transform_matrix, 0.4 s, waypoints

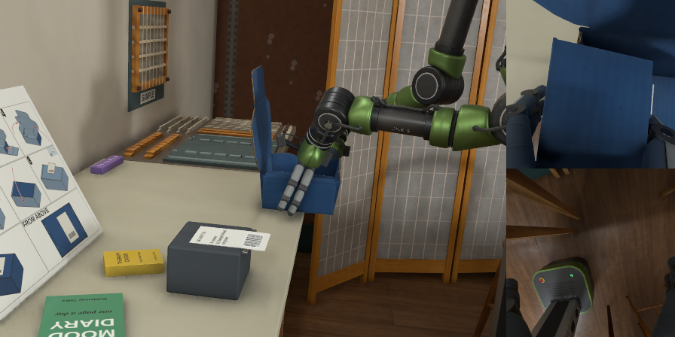R 384 -398 727, 8 9 -99, -14 -98 -10, 126, tips 0 -103 126, 12 102 129, -12 102 129. L 464 87 821, 36 7 -93, 4 -100 -5, 120, tips 0 69 146, 12 -69 147, -12 -68 146. Base. Camera 377 1386 1209, 13 -96 -24, -99 -14 6
right matrix: 0.987 -0.144 0.079 0.384 -0.151 -0.984 0.092 -0.398 0.064 -0.103 -0.993 0.727; gripper: 0.126; thumb: 0.000 -0.103 0.126; index: 0.012 0.102 0.129; middle: -0.012 0.102 0.129
left matrix: 0.932 0.043 0.360 0.464 0.021 -0.998 0.066 0.087 0.362 -0.054 -0.931 0.821; gripper: 0.120; thumb: 0.000 0.069 0.146; index: 0.012 -0.069 0.147; middle: -0.012 -0.068 0.146
base: 0.000 0.000 0.000

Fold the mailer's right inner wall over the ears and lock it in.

right matrix: 0.986 -0.147 0.082 0.382 -0.154 -0.984 0.091 -0.371 0.067 -0.102 -0.992 0.726; index: 0.012 0.102 0.128; middle: -0.012 0.102 0.128
left matrix: 0.934 0.046 0.355 0.462 0.013 -0.995 0.094 0.088 0.358 -0.083 -0.930 0.813; gripper: 0.121; thumb: 0.000 0.070 0.146; index: 0.012 -0.069 0.146; middle: -0.012 -0.068 0.147
